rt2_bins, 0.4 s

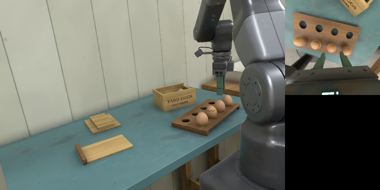R 408 -286 110, 2 1 -100, 47 -88 0, 48. Base. Camera -143 460 405, 79 -53 -30, -59 -80 -11

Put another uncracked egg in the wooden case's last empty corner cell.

0 123 128 127 128 128 128 144 128 128 128
